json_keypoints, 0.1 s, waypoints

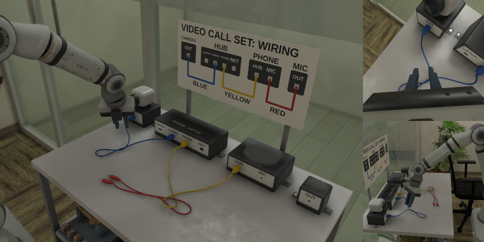R 573 108 81, 29 24 -93, 70 -72 4, 23. Base. Camera -12 -707 668, 64 58 -50, 68 -73 1
{"arm": {"points": [538.3, 79.7, 192.5, 558.3, 123.4, 80.4, 588.3, 92.7, 82.0]}, "base": [0.0, 0.0, 0.000]}

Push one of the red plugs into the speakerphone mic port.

{"arm": {"points": [505.3, 19.4, 190.1, 498.3, 61.9, 76.1, 539.8, 51.2, 77.6]}, "base": [-0.1, 0.0, 0.000]}
